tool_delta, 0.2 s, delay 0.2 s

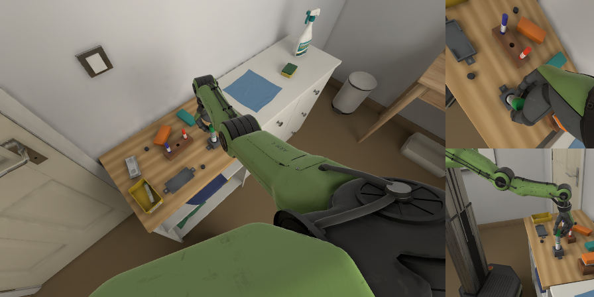R -47 687 497, 52 83 -22, -76 56 33, 28, tips 16 27 123, 24 68 125, 6 71 125, -10 41 58. Camera 814, 0 87 50, 100 0 0

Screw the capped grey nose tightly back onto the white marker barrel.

R497497503500561588485t500511497i499494498m500489496r500501498
